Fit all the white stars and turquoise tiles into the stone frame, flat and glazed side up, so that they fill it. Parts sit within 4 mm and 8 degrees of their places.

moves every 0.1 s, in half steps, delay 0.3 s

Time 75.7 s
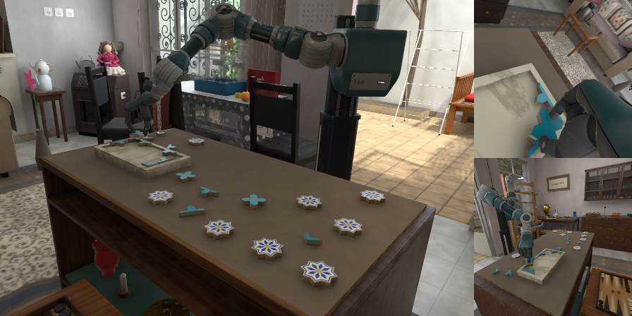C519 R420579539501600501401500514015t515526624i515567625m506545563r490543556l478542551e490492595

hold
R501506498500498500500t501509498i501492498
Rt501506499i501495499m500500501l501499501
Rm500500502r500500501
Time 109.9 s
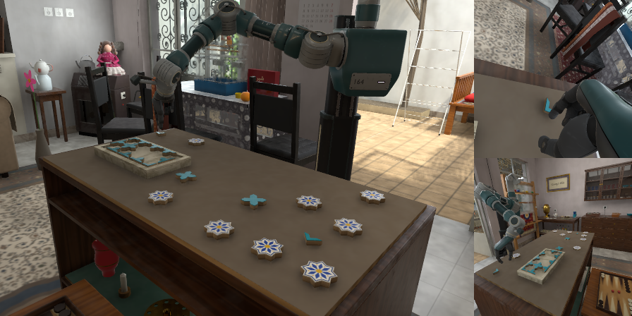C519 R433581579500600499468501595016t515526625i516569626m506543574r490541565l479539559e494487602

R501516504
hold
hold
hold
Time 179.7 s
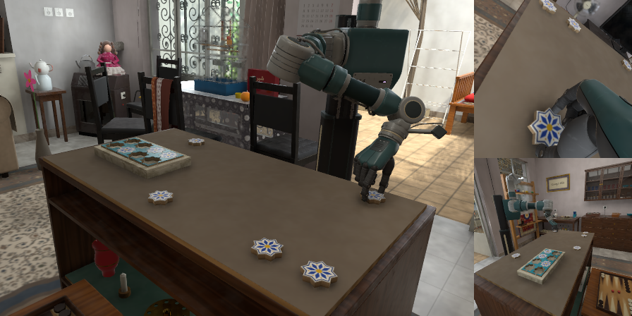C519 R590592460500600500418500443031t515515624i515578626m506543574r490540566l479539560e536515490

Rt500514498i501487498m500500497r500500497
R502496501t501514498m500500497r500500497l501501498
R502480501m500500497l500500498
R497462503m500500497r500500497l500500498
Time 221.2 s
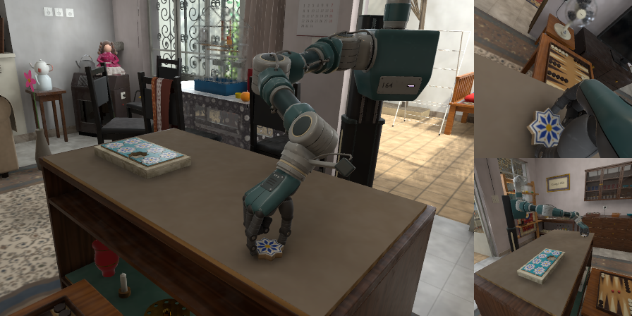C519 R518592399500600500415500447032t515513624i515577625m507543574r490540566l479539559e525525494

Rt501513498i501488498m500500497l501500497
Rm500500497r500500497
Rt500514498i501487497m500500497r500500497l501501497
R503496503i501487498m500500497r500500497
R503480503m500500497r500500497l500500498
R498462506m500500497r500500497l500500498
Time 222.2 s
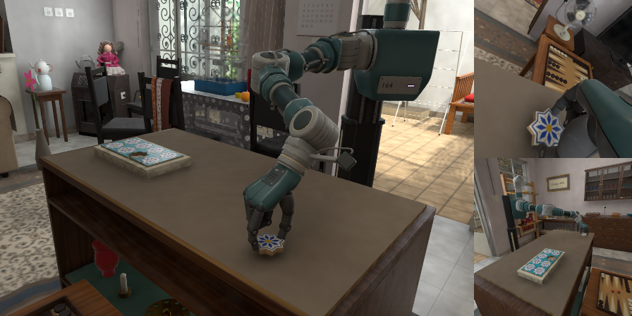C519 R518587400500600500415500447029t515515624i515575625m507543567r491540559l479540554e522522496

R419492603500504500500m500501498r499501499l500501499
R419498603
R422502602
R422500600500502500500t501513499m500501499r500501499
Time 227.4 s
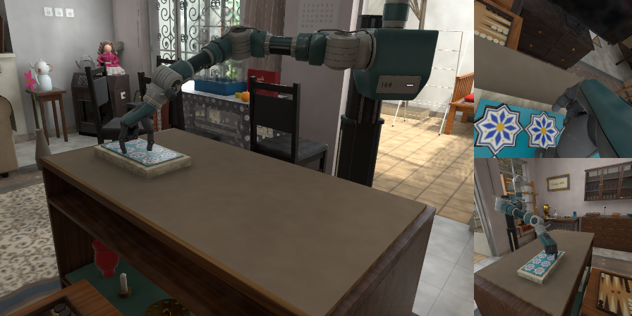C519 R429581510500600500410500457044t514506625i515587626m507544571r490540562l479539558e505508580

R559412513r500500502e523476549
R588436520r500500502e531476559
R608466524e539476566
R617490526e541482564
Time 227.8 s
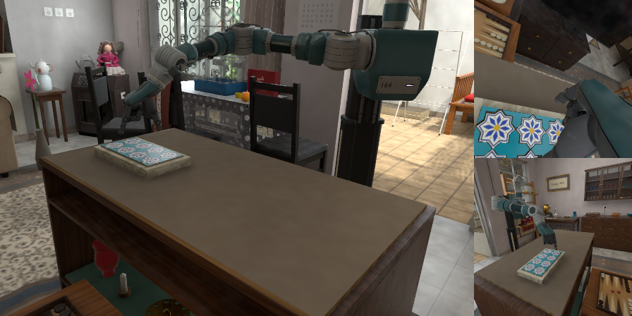C519 R434565511500600500410500457068t515490624i515602625m507544574r490540564l479539559e507505585

R619500527e544488563
R620504525e544490557
R615504526e544490550
R602504522e538492540
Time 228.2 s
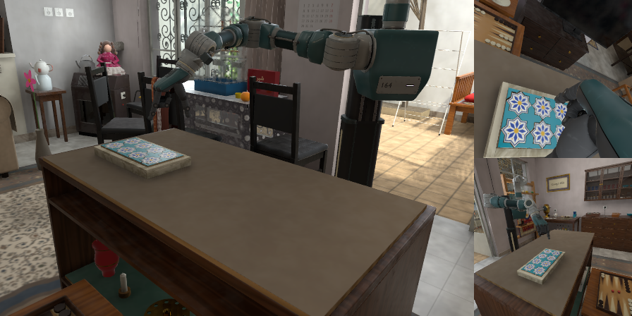C519 R459558517499600500410499457069t515488623i515601625m507544575r490540566l479539559e518500603

R585504517e531492530
R561506512e522494519
R539506508
R522504502
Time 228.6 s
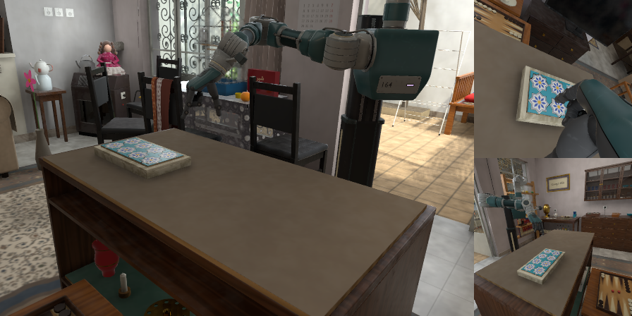C519 R480558522499600499410499457069t515488623i515601625m507544575r490540566l479539559e527498612

hold
hold
hold
hold
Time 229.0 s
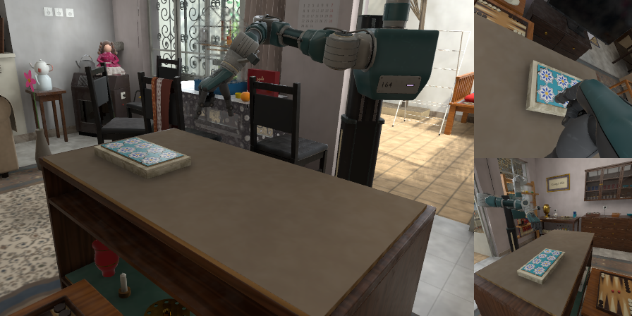C519 R485558523500600500410500457069t515488623i515601625m507544575r490540566l479539559e529498614

hold
R501502496
hold
hold
R502502499
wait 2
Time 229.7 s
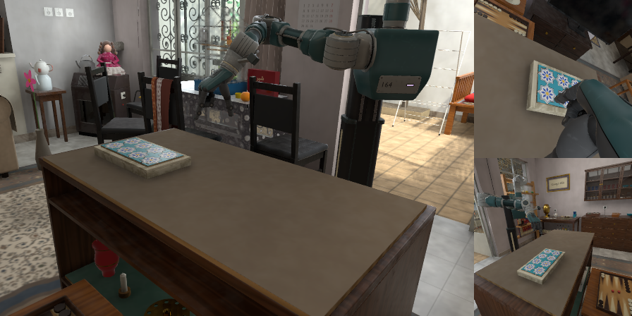C519 R485558523500600500410500457069t515488623i515601625m507544575r490540566l479539559e529498614

hold
hold
hold
hold
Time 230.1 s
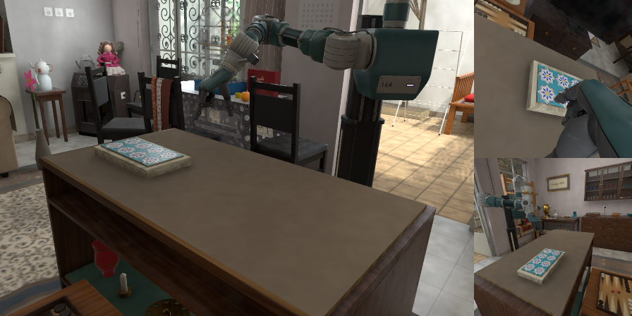C519 R485558523500600500410500457069t515488623i515601625m507544575r490540566l479539559e529498614

hold
hold
hold
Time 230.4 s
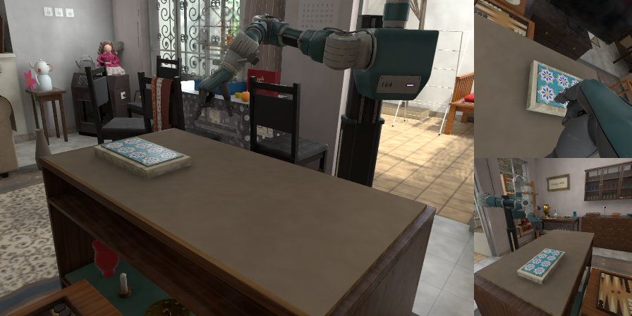C519 R485558523500600500410500457069t515488623i515601625m507544575r490540566l479539559e529498614

hold
hold
hold
hold
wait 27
done
